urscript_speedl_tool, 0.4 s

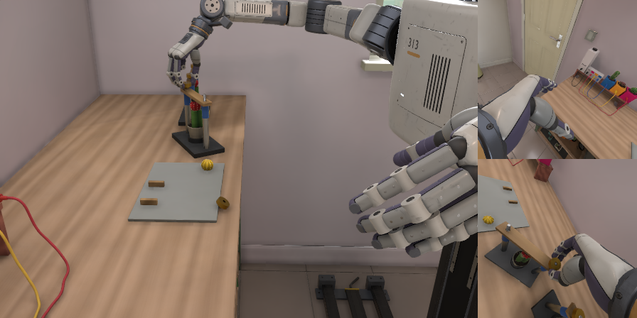R -152 341 1274, 1 100 0, -81 1 -58, 24, tips 15 27 124, 24 66 126, 6 66 125, -10 40 62, -21 39 56. L 135 188 360, -66 62 43, 54 -1 84, 96, tips 15 12 123, 21 -106 124, 4 -106 125, -13 -107 122, -28 -104 102. Base. Camera 513, 0 42 91, 100 0 0

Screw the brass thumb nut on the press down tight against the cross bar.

speedl(in_tool([0.002, -0.001, -0.001, 0.02, 0.00, 1.69]), a=5) # right
rq_move(233) # right
set_thumb([0.000, 0.003, 0.000]) # right
set_index([0.000, -0.002, 0.000]) # right
set_middle([0.000, 0.000, 0.000]) # right
set_ring([0.000, 0.002, -0.004]) # right
set_little([-0.002, 0.003, -0.007]) # right
speedl(in_tool([0.000, 0.000, 0.000, 0.00, 0.00, 0.00]), a=5) # left
rq_move(0) # left
set_thumb([0.000, 0.000, 0.000]) # left
set_index([0.000, 0.000, 0.000]) # left
set_middle([0.000, 0.000, 0.000]) # left
set_ring([0.000, 0.000, 0.000]) # left
set_little([0.000, 0.000, 0.000]) # left
set_base([0.000, 0.000, 0.000])
